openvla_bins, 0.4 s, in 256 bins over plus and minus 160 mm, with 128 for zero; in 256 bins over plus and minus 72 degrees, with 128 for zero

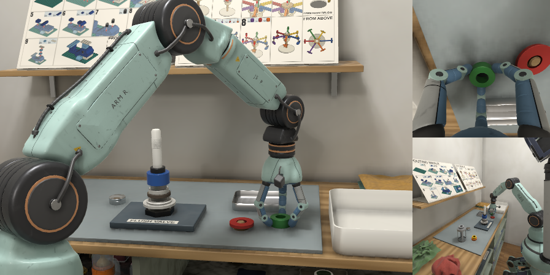R 173 186 1193, 2 98 20, -75 -11 65, 42, tips 0 -27 146, 26 15 146, -26 15 146. Base. Camera 450, -3 -98 -20

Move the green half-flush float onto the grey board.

128 127 128 128 128 128 83 128 112 133 147 138 136 109 137 135 128 128 128
